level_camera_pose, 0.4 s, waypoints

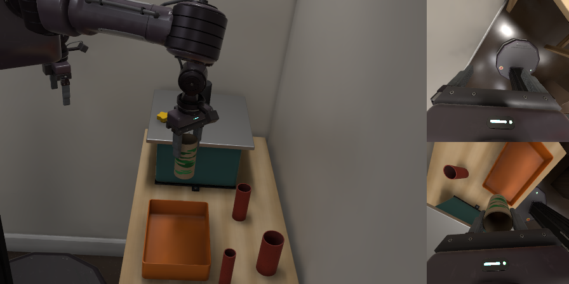R 3 690 1009, 0 100 0, -73 0 -68, 53. L -421 745 1347, 0 100 0, 55 0 -83, 110. Base. Camera 939, 6 55 84, 99 -11 0
R501672502500600500427500432053 L395686587500600500555500417110 B500500500

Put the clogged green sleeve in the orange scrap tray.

R499692487500600500422500437049
